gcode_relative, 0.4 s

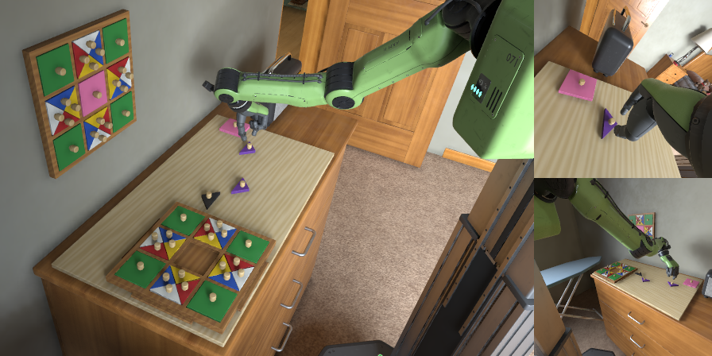R 384 -539 76, -3 0 -100, -81 -58 2, 13, tips 15 27 124, 15 66 125, 6 44 74, -10 40 66. Base. Camera 621 571 802, -21 -76 -61, -98 18 11

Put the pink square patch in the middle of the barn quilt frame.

G91 G1 X1.9 Y-5.0 Z-0.3 A0.1 B-0.2 C1.8 S13.9
M100 (base) 0.0 0.0 0.1
